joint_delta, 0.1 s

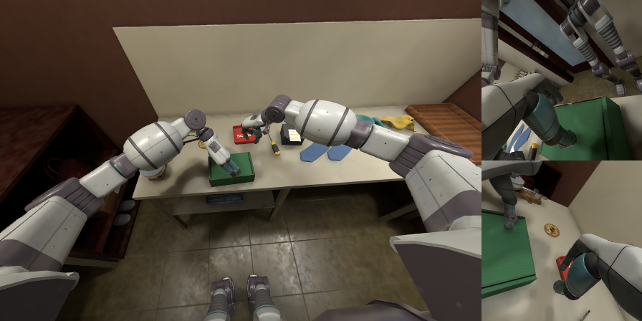R joints 65 45 -73 99 62 -52 1, 684 -111 120, 3 -7 -100, 63 77 -3, 15, tips 22 33 153, 23 83 155, 9 55 93. L joints 54 35 -60 97 100 -82 -102, 531 16 110, 10 -32 -94, 83 55 -10, 81, tips 26 -7 153, 30 -108 155, 6 -109 154. Torso joints 562. Base. Camera 110 -6 733, 58 -5 -81, -9 -100 0

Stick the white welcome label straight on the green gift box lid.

R477525508549363480635501t500499500i500501500m500500500 L491507514499508526564499t495499500i500500500m501500500 B500500500
